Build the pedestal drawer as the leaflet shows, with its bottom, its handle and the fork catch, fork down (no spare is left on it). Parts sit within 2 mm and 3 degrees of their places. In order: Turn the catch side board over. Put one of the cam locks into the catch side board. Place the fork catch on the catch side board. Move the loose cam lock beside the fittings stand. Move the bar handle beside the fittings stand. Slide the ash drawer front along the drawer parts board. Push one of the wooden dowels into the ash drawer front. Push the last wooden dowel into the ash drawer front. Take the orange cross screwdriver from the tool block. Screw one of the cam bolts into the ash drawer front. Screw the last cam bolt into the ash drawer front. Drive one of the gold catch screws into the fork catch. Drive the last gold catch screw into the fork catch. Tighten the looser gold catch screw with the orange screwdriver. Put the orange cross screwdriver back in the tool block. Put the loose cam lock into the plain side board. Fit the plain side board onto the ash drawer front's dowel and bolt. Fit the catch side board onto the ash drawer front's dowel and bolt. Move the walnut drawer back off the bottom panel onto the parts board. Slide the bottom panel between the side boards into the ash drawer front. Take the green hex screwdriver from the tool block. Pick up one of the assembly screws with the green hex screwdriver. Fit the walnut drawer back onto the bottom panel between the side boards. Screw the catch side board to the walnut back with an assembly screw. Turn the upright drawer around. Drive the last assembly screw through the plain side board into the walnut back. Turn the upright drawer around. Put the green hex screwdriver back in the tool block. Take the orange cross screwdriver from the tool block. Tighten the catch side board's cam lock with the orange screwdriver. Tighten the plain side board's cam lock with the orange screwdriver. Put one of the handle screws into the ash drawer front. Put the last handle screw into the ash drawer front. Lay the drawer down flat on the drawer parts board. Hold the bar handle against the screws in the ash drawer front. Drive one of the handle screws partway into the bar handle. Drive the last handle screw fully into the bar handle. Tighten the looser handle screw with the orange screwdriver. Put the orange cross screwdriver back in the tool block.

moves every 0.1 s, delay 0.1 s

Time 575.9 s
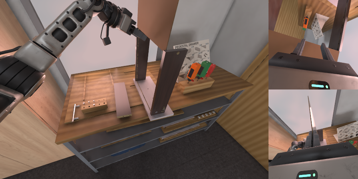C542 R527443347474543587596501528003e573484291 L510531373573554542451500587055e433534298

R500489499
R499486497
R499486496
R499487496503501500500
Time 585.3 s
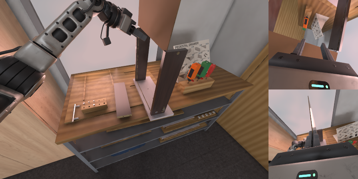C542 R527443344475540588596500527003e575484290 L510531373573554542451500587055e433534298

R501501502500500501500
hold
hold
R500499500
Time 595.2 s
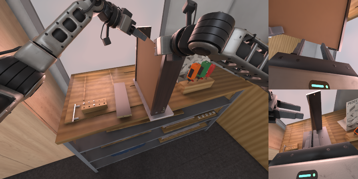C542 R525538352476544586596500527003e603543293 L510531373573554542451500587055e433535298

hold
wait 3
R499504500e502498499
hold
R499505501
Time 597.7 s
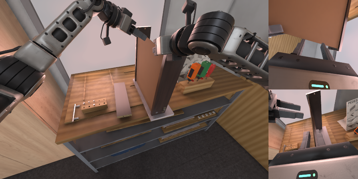C542 R525538351476545586596500527021e603542293 L510531373573554542451500587055e433534298

R502496494
R504491486
R508483475
R510477468
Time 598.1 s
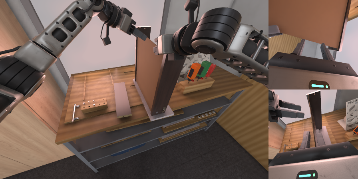C542 R526536348476545586596500527022e604541292 L510531373573554542451500587055e433534298

R508480472
R505486482
R502493492
hold
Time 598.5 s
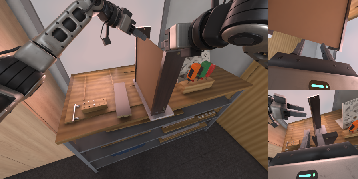C542 R529527337476545586596500527022e606536291 L510531373573554542451500587055e433534298

R500500500
hold
R501499500
R505494502499502500500 L500495500
R511488504498505501500 L500488500
R519477507496508502500 L500478500
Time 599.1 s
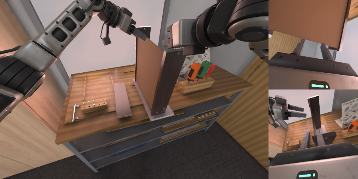C542 R531525337478546586597501525022e606534291 L510530373573554542451500587055e433533298

R527469510494511503500 L500471500
R530465512494513504500e497476501 L500467500
R532465513494513503500e500471497 L500468500
R536470513493513503500e504472492 L500476499
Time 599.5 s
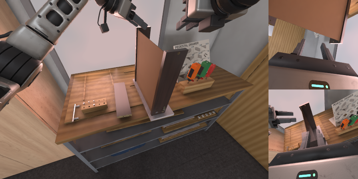C542 R541514341488552585599506510022e606528291 L510519373573554542451500587055e436526298

R540477514493514504500e508477488 L500485500
R544487517494514504500e509486488
R547496519494514503500e509496490 L500498500
R549501520493514503500
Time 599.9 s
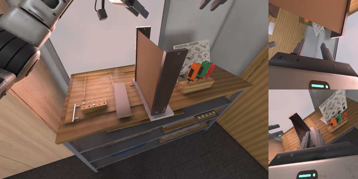C542 R558504347502560580599512489022e609518287 L510511373573554542451500587055e439520298

R550501519493514504500
R550501518494515504500
R550502518494515503500
R549502519493514503500
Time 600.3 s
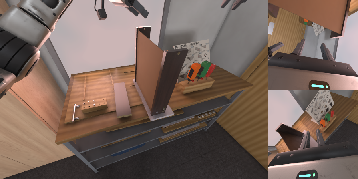C542 R580504356515569571593515466022e611518285 L510511373573554542451500587055e438520298

R549502519493514503500
R547505517494514503500
R542511515494514503500e495493503
R534523512494514503500
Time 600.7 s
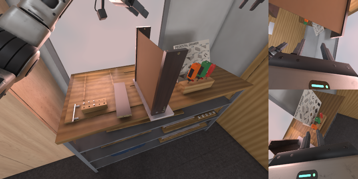C542 R602506364525577559583515446022e609516286 L510511373573554542450500587055e438520298

R526535509494514503500
R521544507493514503500
R518548506493514503500
R516550505494514503500
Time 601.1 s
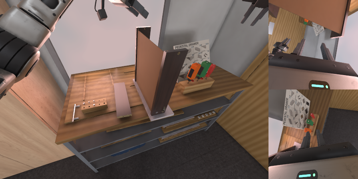C542 R615523368532585542566512426022e608520288 L510511373573554542451500587055e438520298

R516550504494514503500
R516549504493514504500
R515549504493514504500
R515548504494513503500
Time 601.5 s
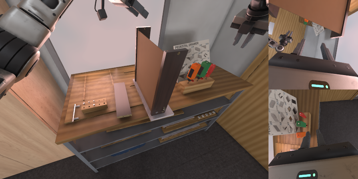C542 R622542370535589528551507414022e607525290 L510511373573554542450500587055e438520298

R514544504494512503500
R511533503495509502500
R506521502497506501500
R503509501 L500500500
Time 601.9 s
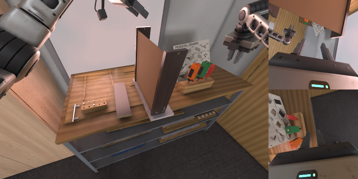C542 R628561371535593513534501406022e601530295 L510511373573554542450500587055e438520298

R501502500
R500500500
hold
B501500500
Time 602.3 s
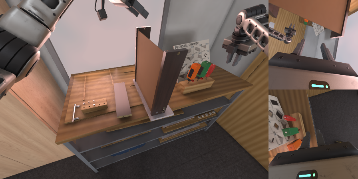C542 R629563372535593512532500405022e600530296 L510511373573554542451500587055e438520298

B509500500
B523500500
B538500500
B549500500
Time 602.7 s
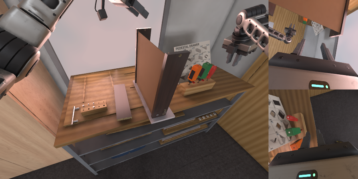C541 R629563372535593512532500405022e601530295 L510511373573554542451499587055e439520296

B554500500
B553500500
B547500500
B535500500
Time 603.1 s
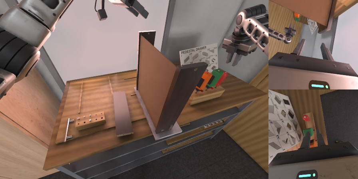C542 R629563371535593512532500405022e600530295 L510512373573554542451500587055e438520297

B520500500
hold
hold
hold
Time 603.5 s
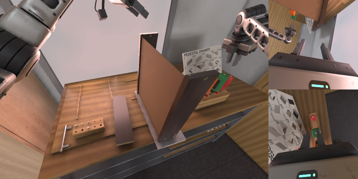C542 R629563372535593511532500405022e600530296 L510511373573554542451500587055e438520298

hold
hold
hold
hold
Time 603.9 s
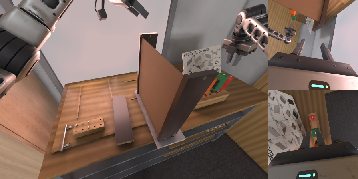C542 R629563372535593512532500405022e600530296 L510511373573554542451500587055e438520298

R500506500500500500540
R500513499500500500540
R500521499500500500540
R501525498500501500522
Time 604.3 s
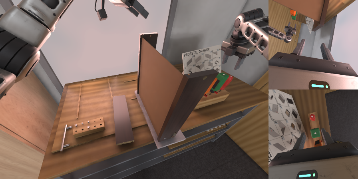C542 R628567371535593512532500405062e601532295 L510511373573554542451500587055e438520298

R501523499
R500516499
R499508499
hold
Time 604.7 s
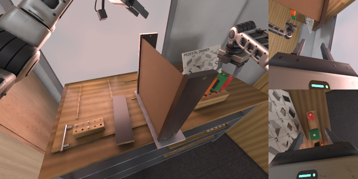C542 R629576371535593511531500405077e603537294 L510511373573554542451500587055e438520298

hold
hold
R501505500
R501511500
R501520500
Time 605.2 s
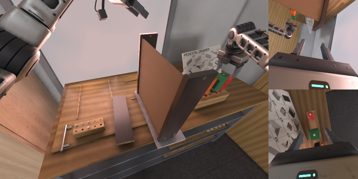C542 R629577371535593511531500405077e603537294 L510511373573554542451500587055e438520298

R500526501
R500528501
R500525500
R500520500
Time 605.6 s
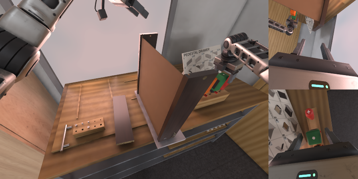C542 R629587371535593511531500405077e603542293 L510511373573554542451500587055e438520298

R500515500
R500510500
R500505500
R500502500
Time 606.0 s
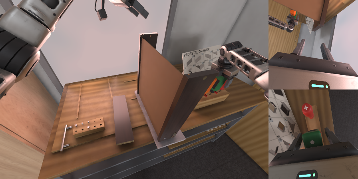C542 R629594371535593511531500405077e602545293 L510511373573554542451500587055e438520298

hold
R500500500500500500460
R500500500500500500460
R500500500500500500460
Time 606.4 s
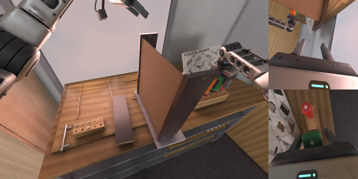C542 R629595371535593511531500405044e602545293 L510511373573554542451500587055e438520298

R500500500500500500490
R500500500500500500490
R500500500500500500490
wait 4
R500494500
R500487500
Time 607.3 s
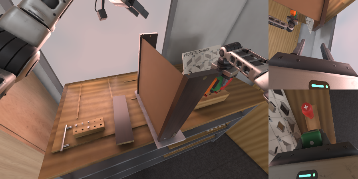C542 R629595371535593511531500405042e602545293 L510511373573554542451500587055e438520298

R500476500
R499467500
R499463500
R499461500e500481502
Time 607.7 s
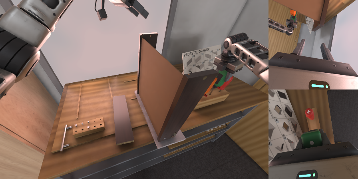C542 R629584371535593511531500405042e603542293 L510511373573554542451500587055e438520298

R499458498500499500500e502479500
R499455494501498500500
R496453488503495499500
R494452482504492497500
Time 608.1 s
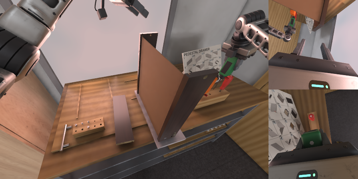C542 R628565369535593513534501406042e604533293 L510511373573554542451500587055e439520298

R493453477504490497500
R491454475505489497500
R490454474505489497500
R490453474505489497500
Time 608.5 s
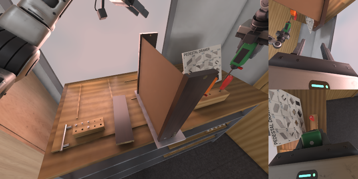C542 R625544359536590526548506412042e613530284 L510511373573554542451500587055e439520298

R491453474505489496500e512488483
R491453474505489496500e509487486
R490453475505489497500e507485487
R490453475505489497500e507478483
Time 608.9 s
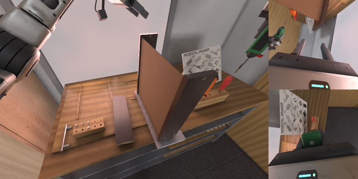C542 R621524348536585539562509422042e619526276 L510512373573554542451500587055e438520298

R490453475506489497500e508474478
R490453474506489497500e506474478
R490452474505489497500e503474480
R490452474505489496500e501474480
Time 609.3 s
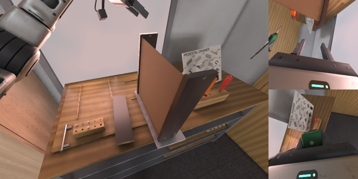C542 R617504337532580551575511435042e622515268 L510511373573554542451500587055e438520298

R490452474506489496500e500474480
R490451474506489497500e498475481
R490451474506489497500e495473482
R489452474506489496500e494475482
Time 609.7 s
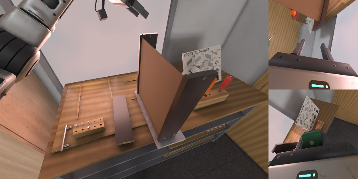C542 R612484325526574562585512449042e622504259 L510511373573554542451500587055e438520298

R487455476506489496500e492477485
R483460479506489497500e491479489
R472473490506489497500e493486495
R461487501506489496500e495491501
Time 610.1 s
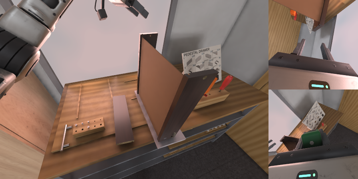C542 R603464316517566573594511468042e618492253 L510511373573554542451500587055e438520298

R452498509505489496500e495495505
R448503512505489497500e495496507
R447505513505489497500e494495508
R447504513505489497500e492494509
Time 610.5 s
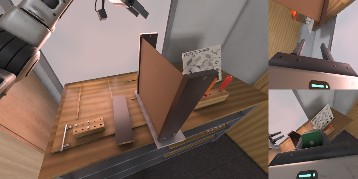C542 R584465320510560579598507483042e616491254 L510511373573554542451500587055e438520298

R446505513506489497500e490494515
R446505513506489497500e489495519
R448505513505490497500
R452504512505490497500
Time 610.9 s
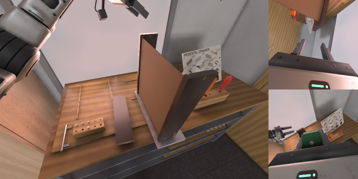C542 R561467326499553585600503499042e612488260 L510511373573554542451500587055e438520298

R463503508504492498500
R477501505503495499500
R490500502
hold
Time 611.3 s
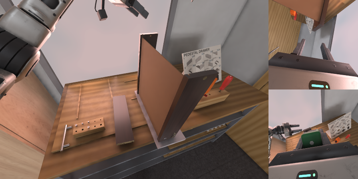C542 R547469329492549587600500510042e607485266 L510512373573554542451500587055e438520298

hold
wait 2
B498500500
B491500500
B477500500
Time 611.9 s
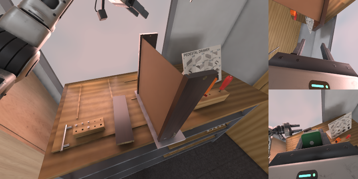C542 R547469329492549587600500510042e607485265 L510512373573554542451500587055e438520297

B462500500
R500497494 B451500500
B446500499
B446500499
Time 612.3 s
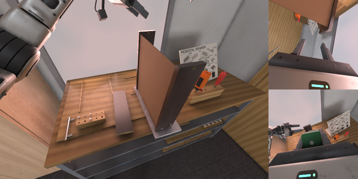C542 R547469329492549587600500509042e607485266 L510512373573554542451500587055e438520298

B452500500
B463500500
B477500500
B492500502
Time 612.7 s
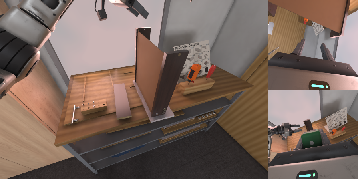C541 R546469329492548587600500510042e607485266 L510511373573554542451500587055e438520298

B501500510
B502500523
R498499501 L498500500 B501500537
B500500549
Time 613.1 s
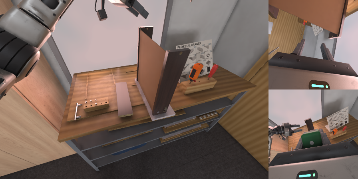C542 R547469329492549587600500510042e606485266 L510512373573554542450500587055e438520297

B499500559
R499500501500499500500 L499501501 B499500567
L499500500 B500500571
B500500572
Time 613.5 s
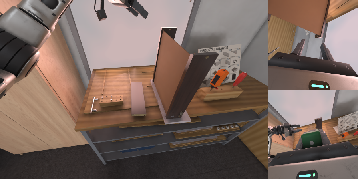C542 R546469329491549587599500510042e606485266 L509512373573554542450500587055e438520298

B500500571
B500500566
B500500559
B500500549
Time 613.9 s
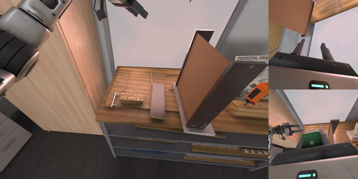C542 R546469329491549587599500510042e607485266 L509512373573554542451500587055e438520298

B500500537
R501499499 L502500499 B500500523
hold
R502499498 L502500500
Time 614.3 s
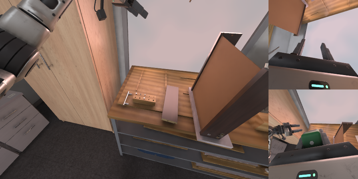C542 R546469329491549587599500510042e607485266 L509511373573554542451500587055e438520298

L502500500
hold
hold
hold
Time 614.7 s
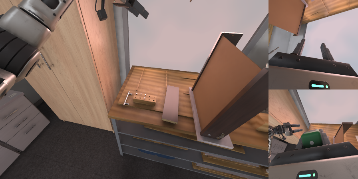C542 R546469329491549587599500510042e607486266 L510512373573554542451500587055e438520298

hold
R499506502498501501500 L496502494500501500500
R496514505496503503500 L490506487500503500500
R492526509493506504500 L482511478500506500500
